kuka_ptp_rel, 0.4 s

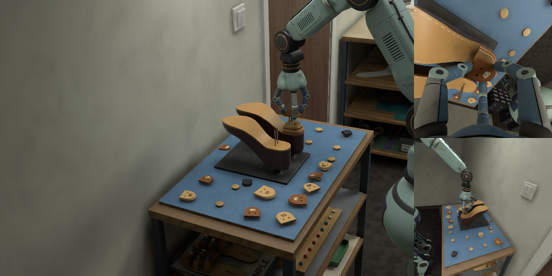R joints 20 25 100 2 51 158, 457 -174 193, -3 0 -100, -100 -1 3, 42, tips 0 -30 146, 26 16 146, -24 14 146. Torso joints 309. Base. Camera -193 1382 1001, 48 -75 -47, -86 -50 -7

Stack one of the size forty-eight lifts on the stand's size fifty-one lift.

PTP_REL {A1 0.00, A2 0.34, A3 0.14, A4 0.01, A5 -0.47, A6 -0.03}
GRIP(27.9)
